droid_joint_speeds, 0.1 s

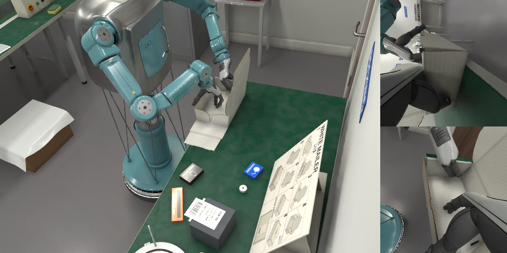R joints 44 20 -61 102 45 -87 24, 372 -37 841, -38 -17 -91, 67 63 -39, 96, tips 15 -10 123, 21 104 125, 4 105 125. L joints 39 49 -72 109 25 -22 -29, 462 128 830, 70 -2 -72, 0 100 -3, 4, tips 14 -44 123, 21 -63 124, 4 -64 124. Torso joints 338. Base. Camera 906 -1127 1880, -36 62 -69, 91 41 -10

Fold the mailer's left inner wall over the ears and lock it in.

[0.00, 0.00, 0.00, 0.00, 0.00, 0.00, 0.00, 0.00, 0.000, 0.000, 0.000, 0.000, 0.000, 0.000, 0.000, 0.000, 0.000, -0.01, -0.03, -0.03, -0.06, -0.02, 0.01, -0.03, 1.00, 0.000, 0.000, 0.000, 0.000, 0.000, 0.000, 0.000, 0.000, 0.000, -0.001, 0.000, 0.000, 0.00]
